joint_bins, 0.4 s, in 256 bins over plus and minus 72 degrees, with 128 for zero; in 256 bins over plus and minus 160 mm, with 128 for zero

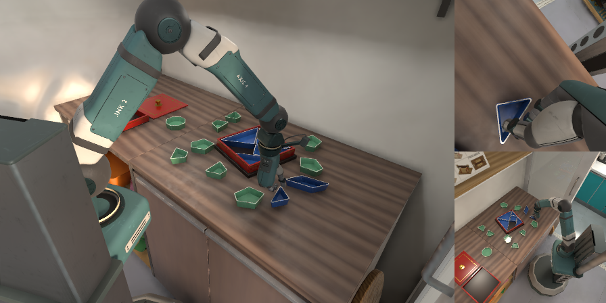R joints 51 30 108 42 149, 376 -390 60, 56 -21 -80, -75 28 -60, 0, tips 41 41 122, 21 50 123, 5 40 64. Torso joints 543. Base. Camera -333 -409 640, 81 20 -56, 25 -97 1

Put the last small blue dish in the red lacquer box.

128 129 128 127 128 0 128 128 128 128 128 128 128 128 128 128 128 128 128
